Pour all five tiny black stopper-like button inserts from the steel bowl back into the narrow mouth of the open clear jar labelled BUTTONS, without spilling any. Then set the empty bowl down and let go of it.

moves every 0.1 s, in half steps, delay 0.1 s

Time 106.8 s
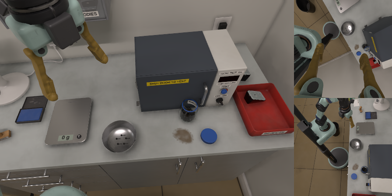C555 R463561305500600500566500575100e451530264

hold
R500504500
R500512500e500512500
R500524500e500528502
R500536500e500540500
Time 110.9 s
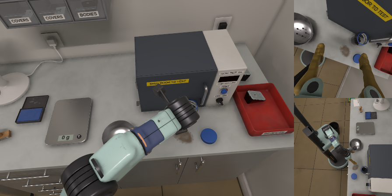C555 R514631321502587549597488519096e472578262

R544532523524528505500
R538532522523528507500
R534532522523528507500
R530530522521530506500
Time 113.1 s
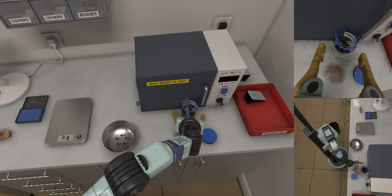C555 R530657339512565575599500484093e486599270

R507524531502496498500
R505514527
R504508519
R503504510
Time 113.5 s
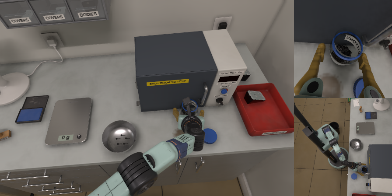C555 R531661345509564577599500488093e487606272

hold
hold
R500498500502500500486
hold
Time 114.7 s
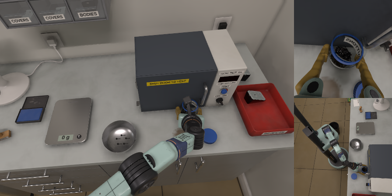C555 R532662347510563577599500488071e487608273

R500500500500500500495
hold
hold
R498498498
R498494496
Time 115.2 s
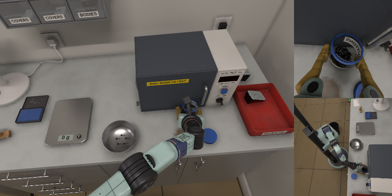C555 R532662346510563577599500488070e487607273

R495494489
R490494483
R487496476
R485498472
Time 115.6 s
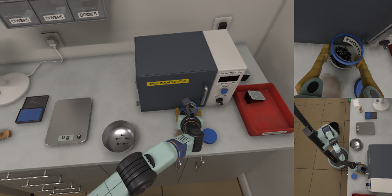C555 R530661343510563577599500487070e486602271

R487500472
R487502474
R488504479
R492504485
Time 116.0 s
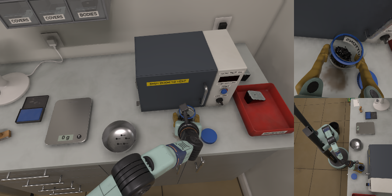C555 R528661338510563577599500487070e486598269

R495504491
R496504496
R498504498
hold
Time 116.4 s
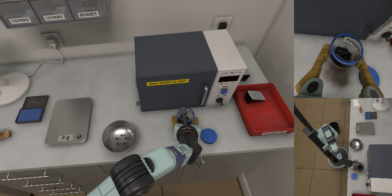C555 R527662336510563577599500488070e485596268

hold
R500500500500500500522
hold
hold
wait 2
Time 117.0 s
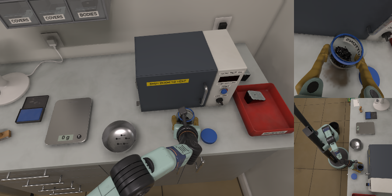C555 R527662336510563577599500488085e486596268

hold
R499494494
R496482483
R496466467
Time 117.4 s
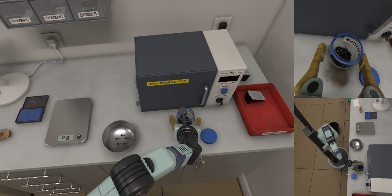C555 R527661336510563577599500488093e485596268

R495448455
R495446455498504500500
R500460468498512502500
R503470474498520502496
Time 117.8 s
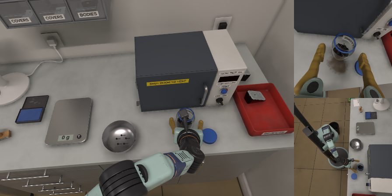C555 R526652328511563577599499486093e482587262

R504468468498530504500
R492462463498536504492
R474460467498538504500
R453464474497536506487
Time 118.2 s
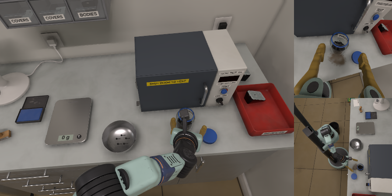C555 R525643320528564571593501463091e470575257

R438470479497536508500
R430474482499538508496
R425478483501538508500
R430490482499532508495
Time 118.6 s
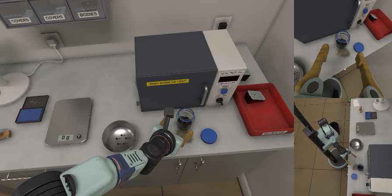C555 R512636315543567561579505438076e453567251

R445496486499522506500
R459498491502516504500
R462500494504516504500
R459502493504516504496
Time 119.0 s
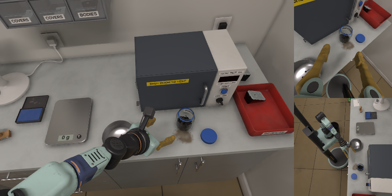C555 R501634312551568553567508426071e446566245

R439500491503522506500
R417500486505530511495
R403504485505534513500
R399508484502536514496
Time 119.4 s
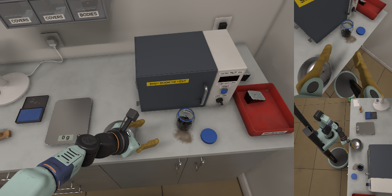C555 R487634309557569545551514415062e444566240

R399514484502536514500
R401520485501536512496
R411526486501536510500
R421532487501538508495
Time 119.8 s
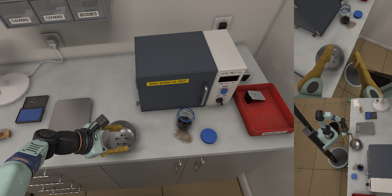C555 R466637305562572531525519405054e442566248

R441534491503538506500
R458536495506536505496
R476532497506532505500
R490526499506526503495
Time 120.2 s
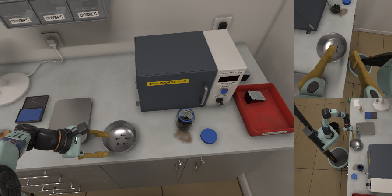C555 R455643303566573518501522403045e436569257

R498518500506520503500
R500512500504514502500
hold
hold
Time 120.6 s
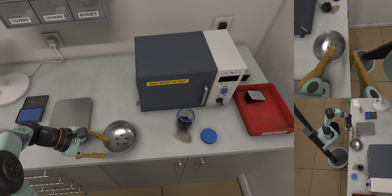C555 R454647303567574509485526405040e433571263

hold
R506518501
R512536501
R518548502
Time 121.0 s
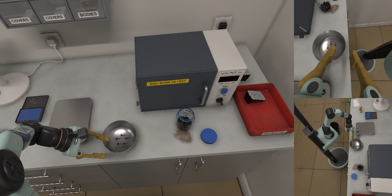C555 R455650303567574509485526405040e432572265

R522552503
R522548501
R520536500500500500494
R516524502
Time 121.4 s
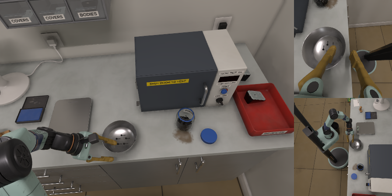C555 R459659304567574509485525405040e432575270

R512516501
R506508501
hold
hold
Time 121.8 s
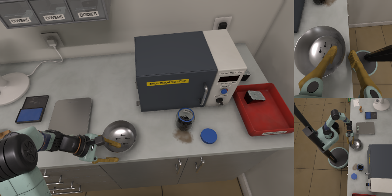C555 R461663304567574509485525405034e432577273

R500500500500500500480
hold
hold
hold
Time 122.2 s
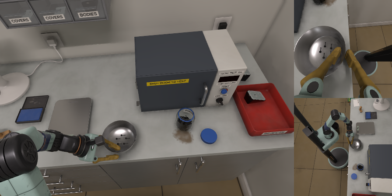C555 R462663304567574509485526405014e432577273

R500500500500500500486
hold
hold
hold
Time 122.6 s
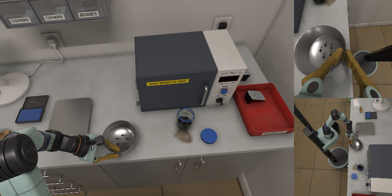C555 R462663304567574509485525405003e432577273

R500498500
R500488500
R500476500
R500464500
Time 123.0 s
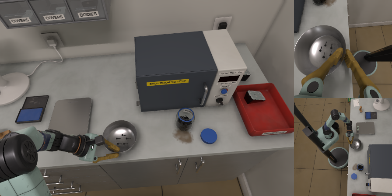C555 R461662304567574509485525404003e432577272

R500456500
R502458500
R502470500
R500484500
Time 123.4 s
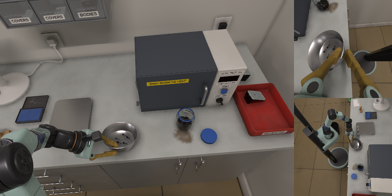C555 R461654304566574509485526404008e434573266

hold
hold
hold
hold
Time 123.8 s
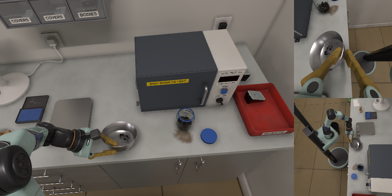C555 R461652304567574509485525404008e435572265

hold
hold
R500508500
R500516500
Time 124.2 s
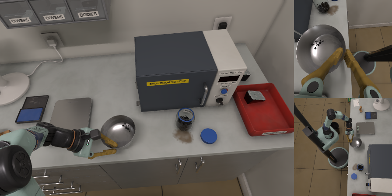C555 R461652304567574509485525405003e435572265

R500522500
R500526500
R500528500
R500526500
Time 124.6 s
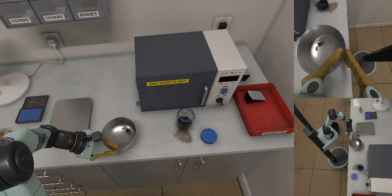C555 R462657304567574509485525404003e433575269

R500524500502500502500
R500520500
R500514500
R500510500500500500524
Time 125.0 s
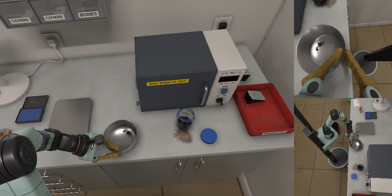C555 R462662304567574509484526405003e433576272

hold
R498506502
hold
hold
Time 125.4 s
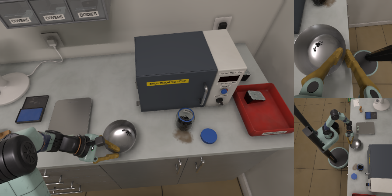C555 R462663304567574509484526405022e432577273

hold
hold
hold
hold
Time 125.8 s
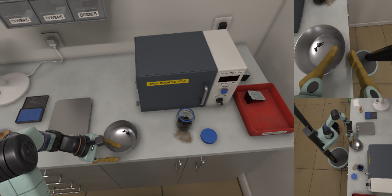C555 R462663304567574509484526405030e432577273

R504500500500500500497
R508500501500500500484
hold
hold
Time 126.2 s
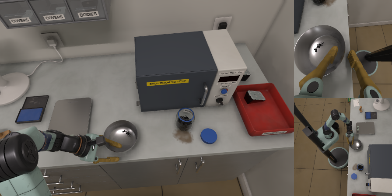C555 R462663304567574509484526405028e433577273

hold
R500498500500500500486
hold
hold
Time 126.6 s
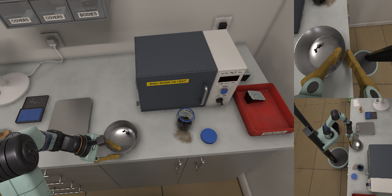C555 R463663304567574509484526405003e433577272

hold
hold
hold
hold
R500490500
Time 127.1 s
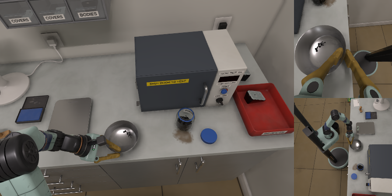C555 R463663304567574509484526405003e433577272

R500478500
R500462500
R500454500
R500460500
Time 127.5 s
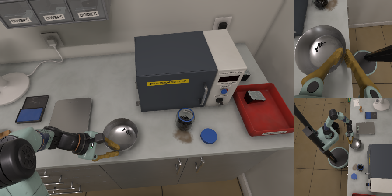C555 R462657304566574509484526405003e434574269

R500470500
R502484500
hold
hold
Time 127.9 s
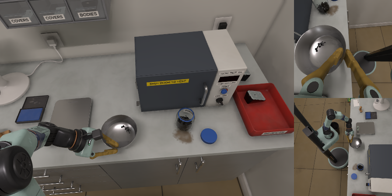C555 R463652304566574509484526405003e436572265

hold
R508484499492494499500
R518468498484490498500
R532456500476486497500
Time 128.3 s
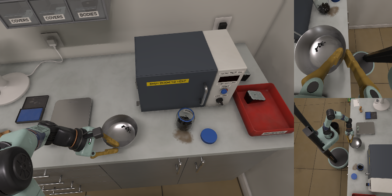C555 R464649304566574507488520403003e437571263

R544450499470484495500
R556448502469482492500
R562448505469482490500
R568450506469482488500
